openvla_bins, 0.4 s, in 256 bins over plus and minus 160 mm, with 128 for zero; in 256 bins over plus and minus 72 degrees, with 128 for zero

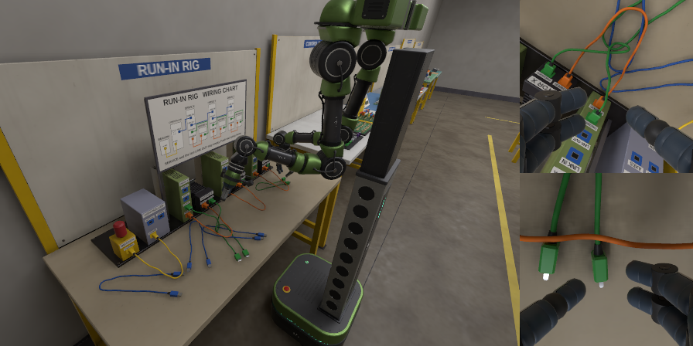R 150 0 1583, -10 75 66, -72 -51 47, 31, tips 0 -25 145, 12 23 147, -12 23 146. L -143 87 1037, -33 62 71, -20 69 -70, 31, tips 0 24 145, 12 -23 147, -12 -23 146. Base. Camera 843, 5 -87 -50

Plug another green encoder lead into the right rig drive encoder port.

124 146 138 121 141 118 45 128 130 128 128 125 128 128 126 128 128 128 128 128 128 128 61 128 128 128 128 128 128 128 128 128 128 128 128
